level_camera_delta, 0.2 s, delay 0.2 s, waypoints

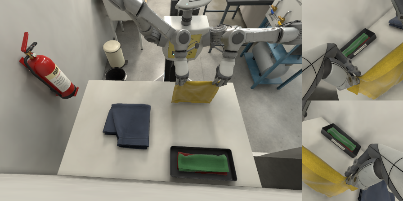R 144 656 481, 0 100 0, 3 0 -100, 0, tips 17 40 135, 27 54 136, 7 54 136, -11 52 131. L 334 656 470, 0 100 0, 18 0 98, 0, tips 17 -39 135, 28 -53 135, 7 -55 136, -11 -51 132. Base. Camera 919, -4 87 49, 100 4 0

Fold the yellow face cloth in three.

R500530440500499500500t503526490i494485494m499491496r500500500 L500530440500500500500t503474489i494513494m499510495r500500500 B500500500
